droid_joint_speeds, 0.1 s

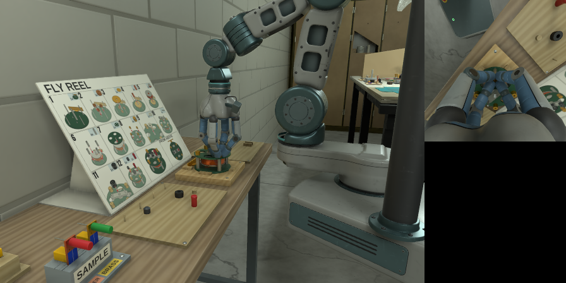R joints -23 -4 -17 141 0 56 -2, 404 164 75, 0 0 -100, 87 49 0, 8, tips 0 -13 157, 13 0 157, 0 13 157, -13 0 157. Torso joints 583. Base. Camera -233 713 317, 75 -62 -25, -64 -77 -1

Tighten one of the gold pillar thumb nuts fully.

[-0.07, 0.13, 0.03, 0.01, -0.01, -0.04, 0.47, 1.00, 0.000, 0.000, 0.000, 0.000, 0.000, 0.000, 0.000, 0.000, 0.000, 0.000, 0.000, 0.000, 0.000, 0.000, 0.000, 0.00]
